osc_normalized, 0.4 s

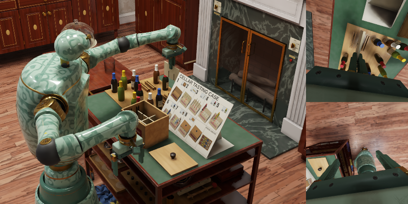R 420 -382 1040, 0 0 -100, -72 -70 0, 110. L 533 549 1018, 1 1 -100, -75 -66 -1, 4. Base. Camera 635 -1608 2072, -8 85 -51, 100 10 0

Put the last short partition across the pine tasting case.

[0.000, 0.000, 0.000, 0.000, 0.000, 0.000, -1.00, -0.236, -0.273, 0.055, 0.001, -0.004, 0.455, 1.00, 0.000, 0.000, 0.000]
